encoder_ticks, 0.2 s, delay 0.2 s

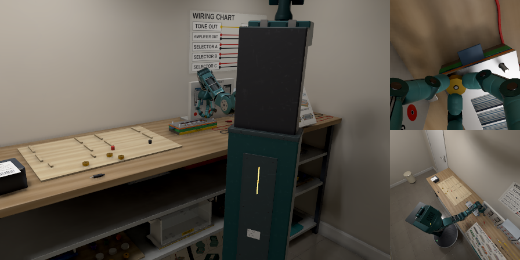R joints -56 51 71 -27 -91 -142, 447 450 57, 0 0 -100, -99 -17 0, 16, tips 0 -16 149, 16 9 150, -13 7 149. Torso joints 595. Base. Camera -1172 -203 503, 87 39 -29, 41 -91 2
1415,2628,2851,1739,1011,429,16,0,-16,149,16,9,150,-13,7,149,595,0,0,2048

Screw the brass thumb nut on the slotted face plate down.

1392,2720,2648,1581,881,809,18,0,-17,149,17,9,150,-14,8,150,595,0,0,2048
